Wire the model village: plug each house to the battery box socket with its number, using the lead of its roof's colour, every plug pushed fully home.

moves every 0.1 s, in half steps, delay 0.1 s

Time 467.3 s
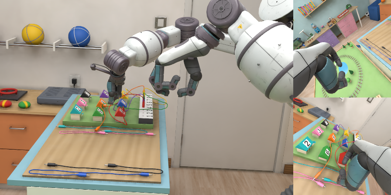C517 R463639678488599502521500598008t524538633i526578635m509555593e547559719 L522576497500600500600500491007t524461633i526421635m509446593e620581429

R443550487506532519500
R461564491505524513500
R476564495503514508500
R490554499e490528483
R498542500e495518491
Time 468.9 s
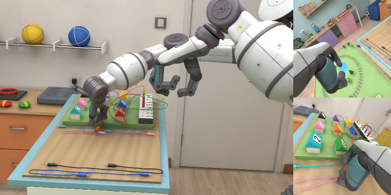C517 R445668679478597510541500591008t524538633i526578635m509555593e537577702 L522576497500600500600500491007t524461633i526421635m509446593e620582429

R496538502e497520490
R502530500e500516496
R510514497
R521506492
R529502489
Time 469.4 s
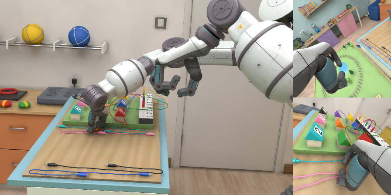C517 R446674678477597511541500591008t526538633i526578635m509555593e537580701 L522576497500600500600500491007t524461633i526421635m509446593e620582429

R534502486t498500501
R536502484t497500501
R534502484t496500501
R534502484e505496513
R530500485t495500500e505492511
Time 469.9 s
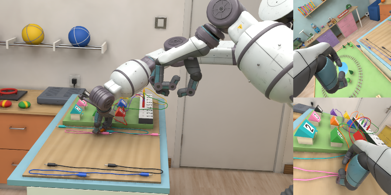C517 R454674675477597510541500591007t526538634i526578635m509555593e539579706 L522576497500600500600500491007t524461633i526421635m509446593e620582429

R517488492t495500500e501490506
R504474498t495500500e502482504
R492456503t499500500
R487444505t502499500
R487444507
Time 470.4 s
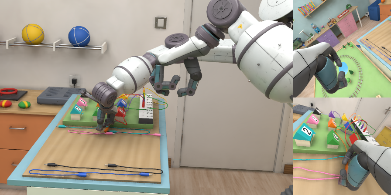C517 R455666674477597510541500591007t522539633i526578635m509555593e539575707 L522576497500600500600500491007t524461633i526421635m509446593e620581429

R489450507
R492468503t501500500
hold
hold
hold
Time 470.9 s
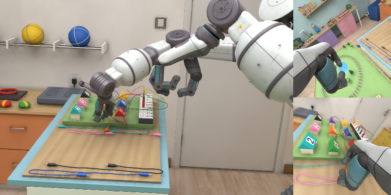C517 R453659675477597510541500591008t524538634i526578635m509555593e540572708 L522576497500600500600500491007t524461633i526421635m509446593e620582429

hold
R506496503498486498500e508482515
R509492505498470496500
R511490507498462496500
R511494507498462496500
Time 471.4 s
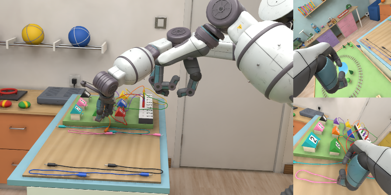C517 R454658676478597506525500597008t524538634i526578635m509555593e542568712 L522576497500600500600500491007t524461633i526421635m509446593e620582429

R509494507498462498500
R507496505498462498500
R508496503498462496500e524478535
R507496505500462496500
R507496507500462498500
